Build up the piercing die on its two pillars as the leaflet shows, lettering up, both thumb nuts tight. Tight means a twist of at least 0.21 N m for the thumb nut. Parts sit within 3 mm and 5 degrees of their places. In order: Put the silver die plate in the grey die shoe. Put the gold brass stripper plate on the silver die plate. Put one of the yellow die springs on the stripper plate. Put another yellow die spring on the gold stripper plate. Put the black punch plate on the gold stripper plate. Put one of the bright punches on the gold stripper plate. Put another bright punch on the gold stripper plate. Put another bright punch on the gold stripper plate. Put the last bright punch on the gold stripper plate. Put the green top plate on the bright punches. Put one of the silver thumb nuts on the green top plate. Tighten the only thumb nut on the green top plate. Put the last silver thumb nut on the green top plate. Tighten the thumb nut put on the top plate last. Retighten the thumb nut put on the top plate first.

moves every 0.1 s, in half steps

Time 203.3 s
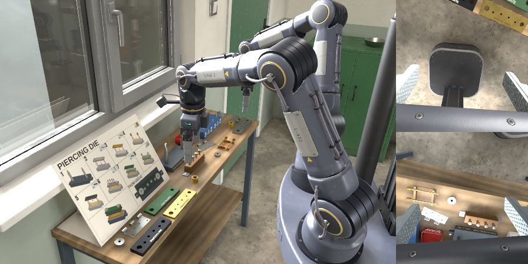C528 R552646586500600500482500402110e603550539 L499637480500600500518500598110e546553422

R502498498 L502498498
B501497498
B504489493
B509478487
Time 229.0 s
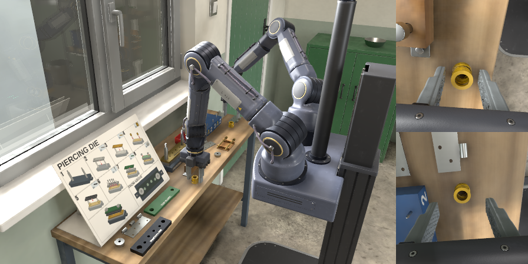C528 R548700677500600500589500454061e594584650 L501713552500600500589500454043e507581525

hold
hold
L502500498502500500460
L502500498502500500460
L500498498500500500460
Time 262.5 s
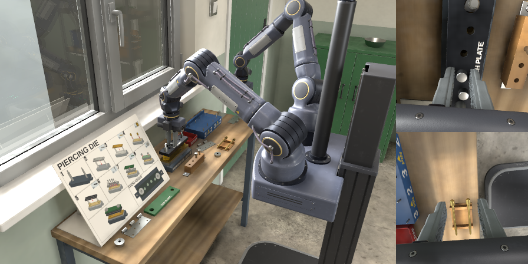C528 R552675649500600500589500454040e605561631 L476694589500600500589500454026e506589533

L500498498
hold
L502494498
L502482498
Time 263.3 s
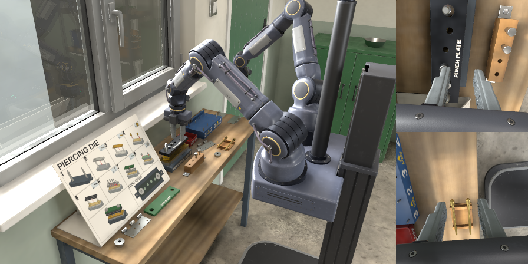C528 R552675649500600500589500454040e605561631 L485684588499600500589501454030e510580530

L594494480
L582520481
L561538485
L537548492
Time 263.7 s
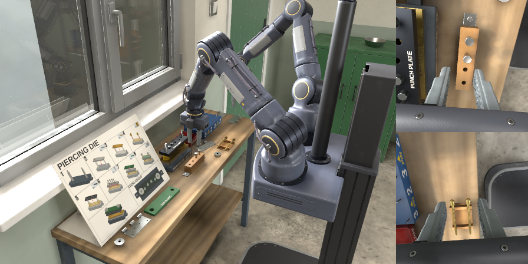C528 R552675649500600500589500454040e605561631 L501690584500600500589500454030e516575531

L517548496
L507546495
L501542496
L500534498
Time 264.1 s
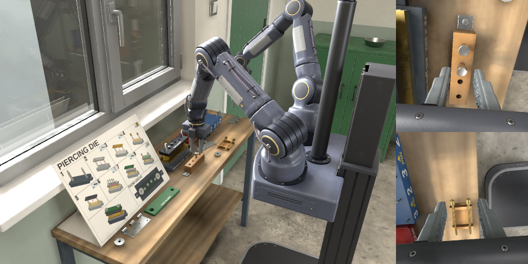C528 R552675649500600500589500454040e605561631 L502700584500600500589500454030e515580536

L500526498
L500514498
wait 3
L502498498500500500470
hold
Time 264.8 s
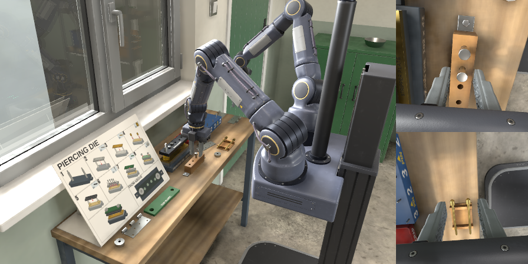C528 R552675649500600500589500454040e605561631 L502703584500600500589500454030e514582537

hold
hold
hold
hold
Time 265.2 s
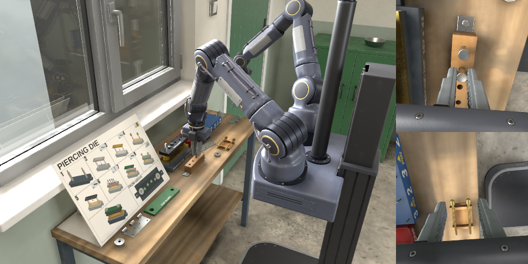C528 R552675649500600500589500454040e605561631 L502703584500600500589500454013e514582537

L500490498
L500476498
L500452498
L498426498
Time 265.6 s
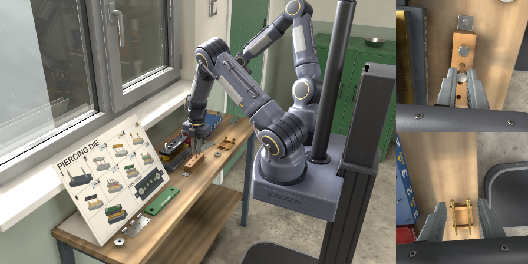C528 R552675649500600500589500454040e605561631 L502697584500600500589500454012e515579535

L489410502
L475408511
L454424523
L430450532
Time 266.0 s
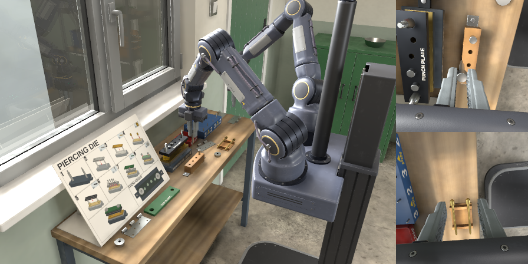C528 R553675649500600500589500454040e605561631 L497679587500600500589500454012e517572528

L421478536
L427496535
L447506525
L466512515
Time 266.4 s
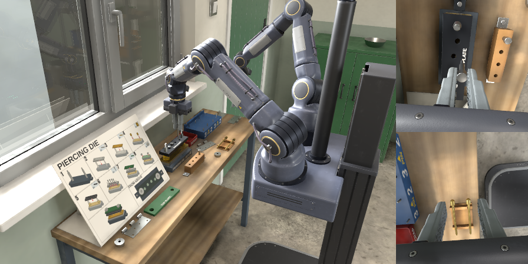C528 R552675649500600500589500454040e605561631 L481677595500600499589499454012e511581532

L485510505
L494504501
hold
hold
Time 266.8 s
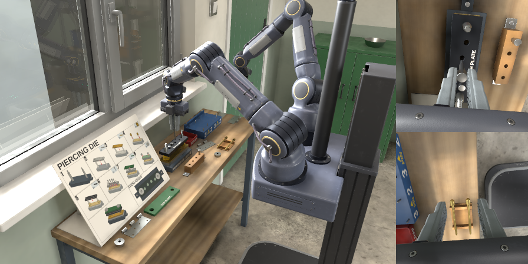C528 R552675649500600500589500454040e605561631 L479679596500600500589500454012e511583534

hold
L502508498
L502518498
L502524498
L500522498
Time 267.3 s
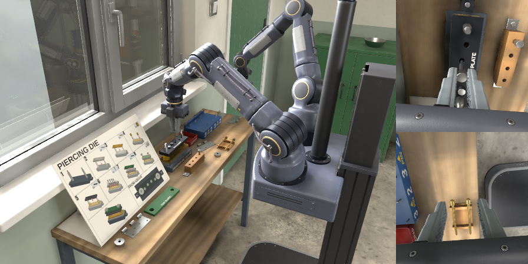C528 R552675649500600500589500454040e605561631 L479682596500600500589500454012e510585535

L500522498
L500522498
L501522496
L501522496
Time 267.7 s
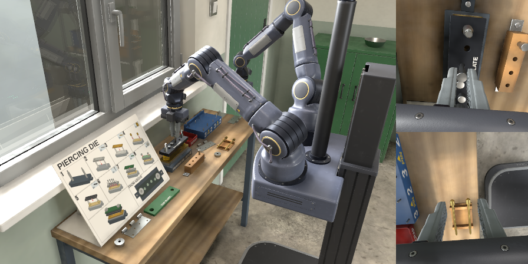C528 R552675649500600500589500454040e605561631 L479687596500600500589500454012e509587536

L500522498
L500522498
L500520498
L500516498
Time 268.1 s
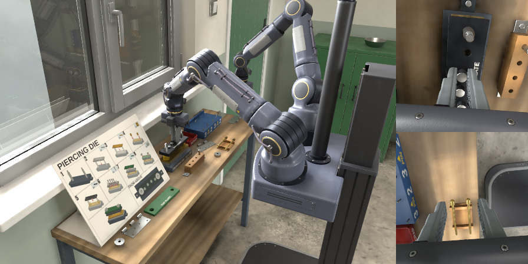C528 R552675649500600500589500454040e605561631 L479692596500600500589500454012e508590537

L500510498
hold
hold
L502500498500500500518
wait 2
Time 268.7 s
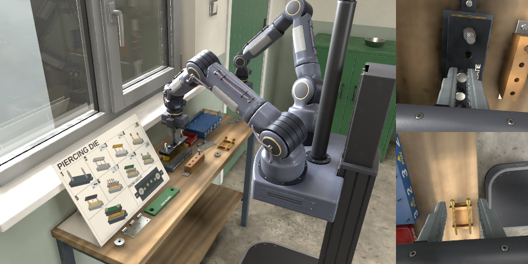C528 R552675649500600500589500454040e605561631 L479694596500600500589500455012e508591537

hold
hold
hold
L501488496
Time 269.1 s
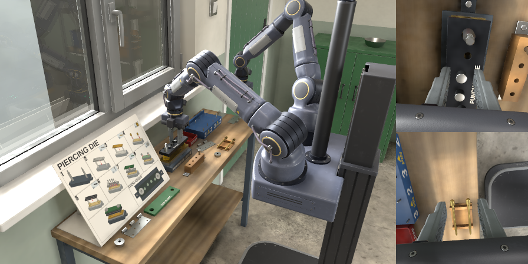C528 R552675649500600500589500454040e605561631 L479694596500600500589500454030e508591538

L501472496
L517458496
L545448489
L573456483
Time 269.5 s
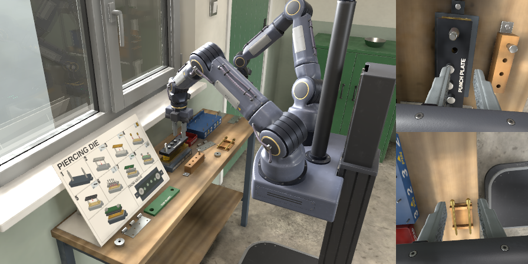C528 R552675649500600500589500454040e605561631 L486685595500600500589500454030e511584535

L592478481
L594504482
L579526484
L552534487
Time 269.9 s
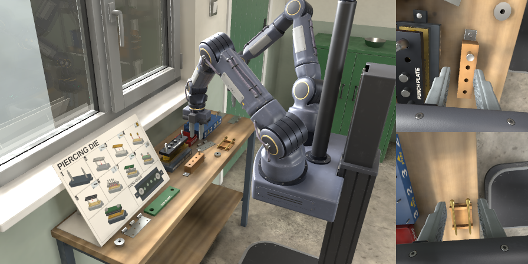C528 R553675649500600500589500454040e605561631 L504687592500600500589500454030e518576535

L526532491
L509520496
hold
hold
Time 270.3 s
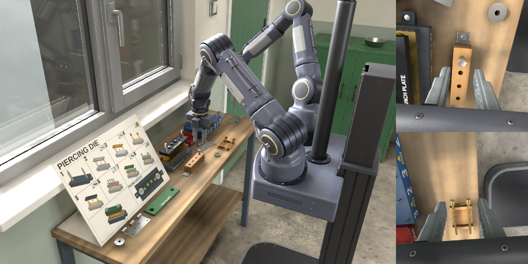C528 R552675649500600500589500454040e605561631 L506691591500600500589500454030e518577536

hold
L500512498
L500528498
L500538498
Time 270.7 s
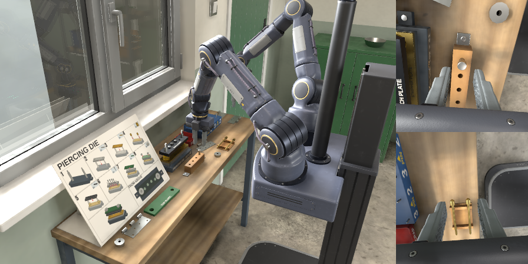C528 R552675649500600500589500454040e605561631 L506695591500600500589500455030e518579538

L500538498
L501530496
L501520496
L500514498
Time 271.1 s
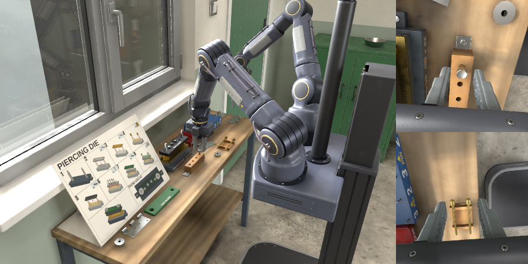C528 R552675649500600500589500454040e605561631 L506701591500600500589500454030e517583540

L500514498
hold
hold
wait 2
L500498498502500500470
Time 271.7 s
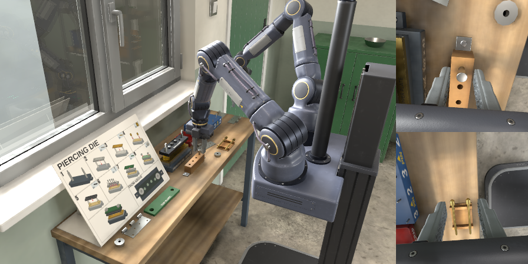C528 R552675649500600500589500454040e605561631 L506703591500600500589500454030e516584541

hold
hold
hold
hold
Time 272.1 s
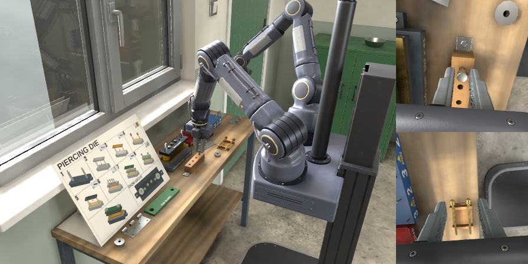C528 R552675649500600500589500454040e605561631 L506703591500600501589501454014e516584541

hold
L502496498
L502484498
L500468498
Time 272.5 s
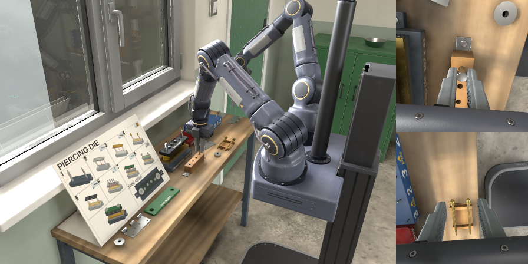C528 R552675649500600500589500454040e605561631 L506701591500600500589501455012e517583541

L500440498
L498416500
L485408505
L466412513
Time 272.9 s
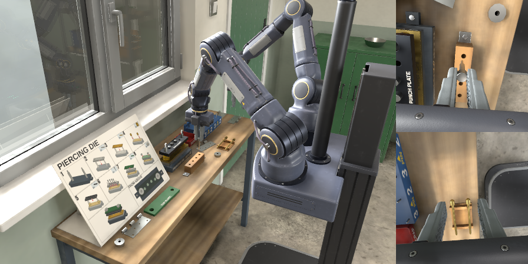C528 R552675649500600500589500454040e605561631 L505688591500600501589501454012e519575534

L444438525
L425460535
L425486533
L439502528500500500500
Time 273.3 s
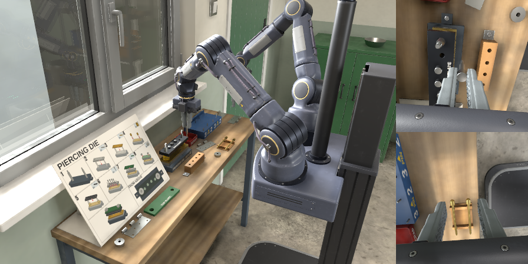C528 R552676649500600500589500454040e605561631 L490676598500600500589500454012e515579534

L457510517
L476512509
L491508502
L498502500
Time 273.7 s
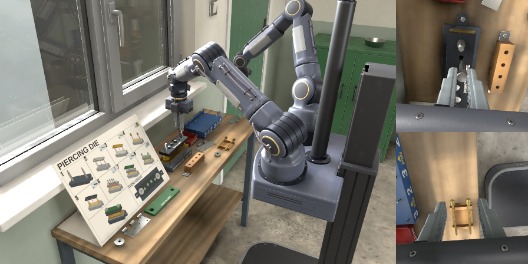C528 R552675649500600500589500454040e605561631 L484679601500600500589500454012e512584537

hold
hold
L500508498
L500518498
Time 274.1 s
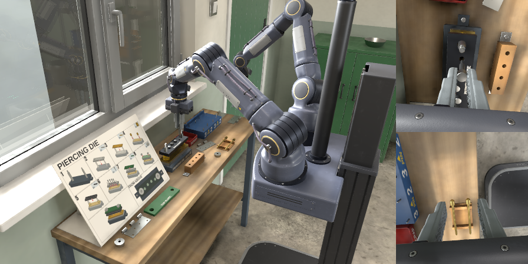C528 R552675649500600500589500454040e605561631 L484680602500600500589500454012e512585537

L500522498
L500522498
L500522498
L501524496
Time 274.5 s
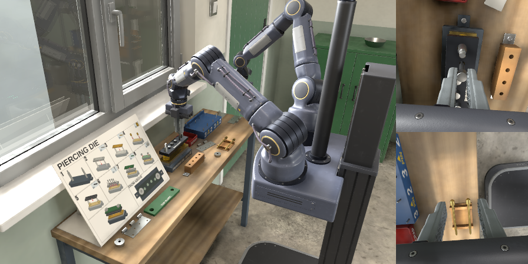C528 R552675649500600500589500454040e605561631 L484685602500600500589500454012e512587539

L503522497
L502522498
L500522498
L500522498
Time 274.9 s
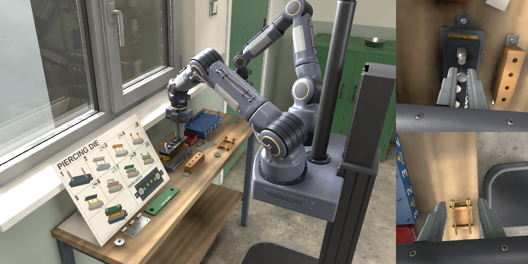C528 R552675649500600500589500454040e605561631 L484691602500600500589500454012e511590540

L500520498
L500516498
L500510498
hold
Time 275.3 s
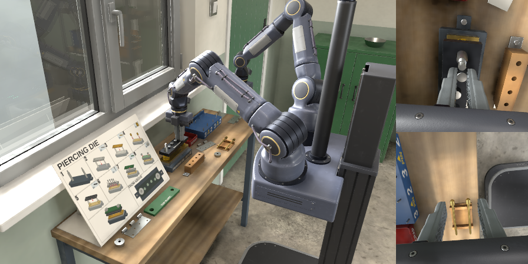C528 R552675649500600500589500454040e605561631 L484693602500600500589500454012e510592541

hold
L500500498500500500540
L500500498500500500540
L502500498500500500540
L502500498500500500540
L500500498500500500540
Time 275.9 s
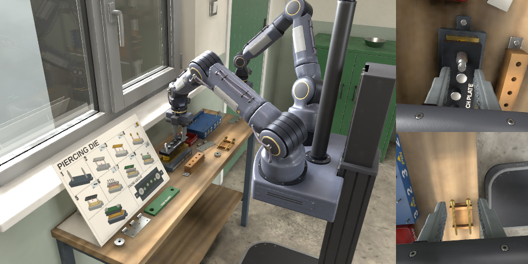C528 R552676649500600500589500454040e605561631 L484694602500600500589500454038e510592541

L501498496502500500534
L501498496
hold
hold
hold
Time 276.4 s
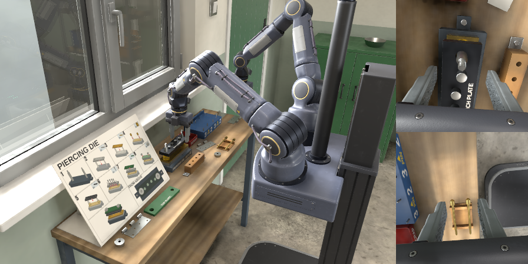C528 R552675649500600500589500454040e605561631 L484694602500600500589500454065e510592541

L501488496
L501472496
L511462476
L528464438
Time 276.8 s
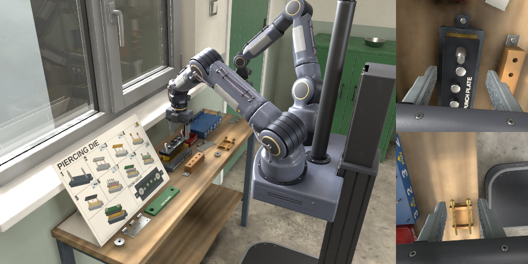C528 R552676649500600500589500454040e605561631 L484689600500600501589500454065e511588538

L534470409500502500500
L531480394
L522488390
L510490390498502500500
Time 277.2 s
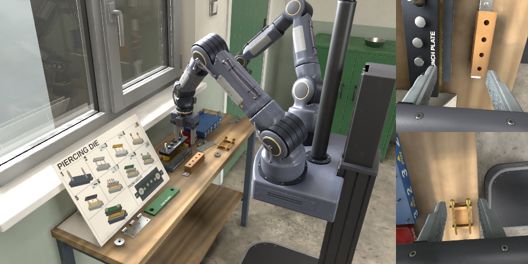C528 R552675649500600500589500454040e605561631 L491685579500600501589501454065e512573524

L493492392
L479496391
L466498392
L457500397
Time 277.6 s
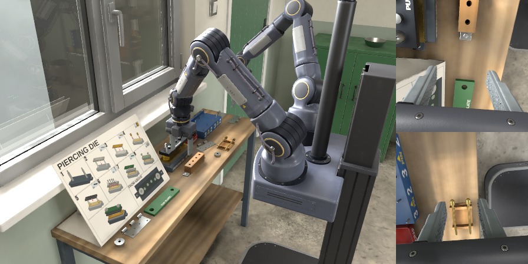C528 R552675649500600500589500454040e605561631 L486684556500600500588500453065e511567508

L452504402500502500500e488496442
L450510401e487502446
L455522404
L461536408500502500500
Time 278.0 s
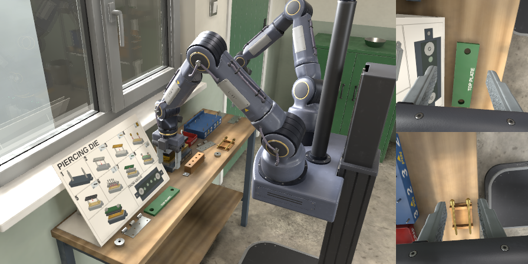C528 R552675649500600500589500454040e605561631 L476687535500600500588500452065e508568496

L471548418
L481562437
L492560461
L498544483
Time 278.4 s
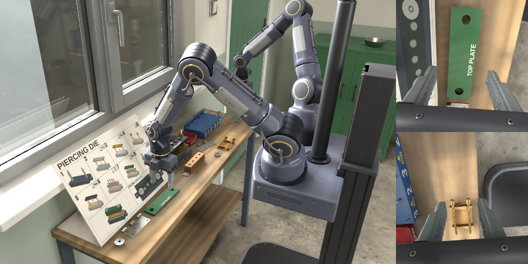C528 R552675649500600500589500454040e605561631 L471699521500600500587500451065e502575491

L501524496
L502508498
hold
hold
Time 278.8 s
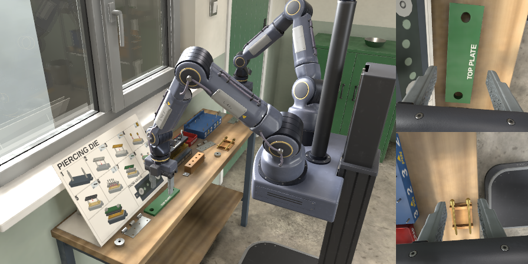C528 R552675649500600500589500454040e605561631 L471702520500600500587500451065e501576492

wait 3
L502498500
hold
hold
L500500500
hold
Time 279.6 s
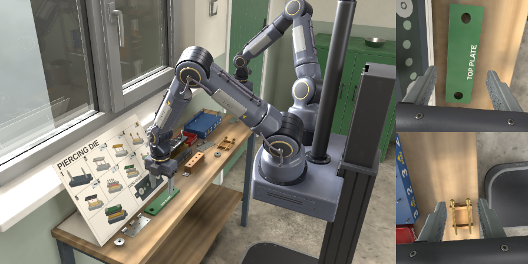C528 R552675649500600500589500454040e605561631 L471702521500600500587500451065e501576492

L502506500
L502520500
L500534498
L500546498
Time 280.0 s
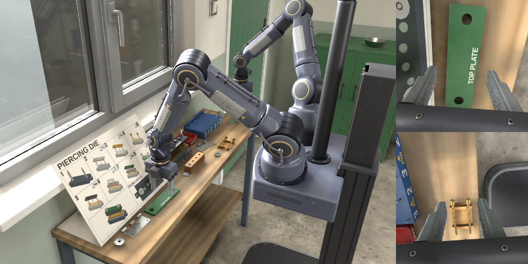C528 R552675649500600500589500454040e605561631 L471705521500600500587500451065e498579493

L500542500
L502530500
L502518498
L502516498
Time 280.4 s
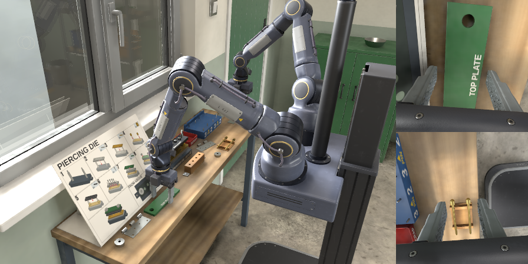C528 R552675649500600500589500454040e605561631 L471713521500600500587500451065e495585496

L500512498
hold
hold
hold
L502498500500500500460
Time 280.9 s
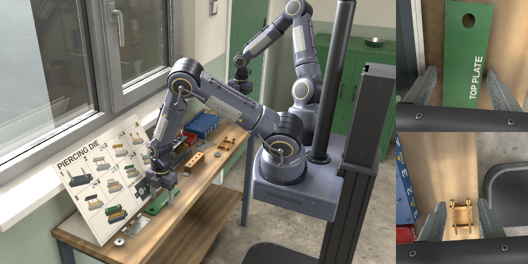C528 R552675649500600500589500454040e605561631 L471715521500600500587500451065e495586496

L502498500500500500460
L502500500500500500460
L502500498500500500460
L500498498500500500460
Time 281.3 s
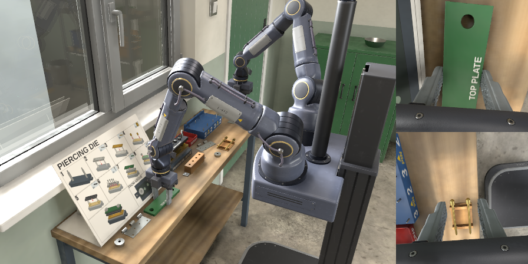C528 R552675649500600500589500454040e605561631 L471715521500600500587500451048e495586496

L500498498500500500490
L500490498500500500490
L500472498500500500490
L500442502
L502406502
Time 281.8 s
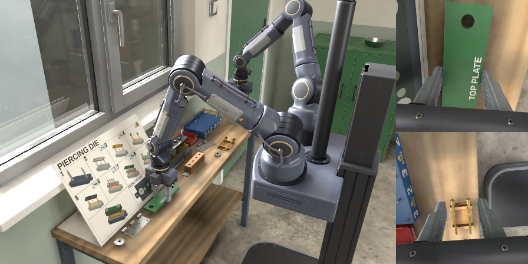C528 R552675649500600500589500454040e605561631 L471710521500600500587500451048e497582495

L503390513
L508392530
L515406552
L527424573
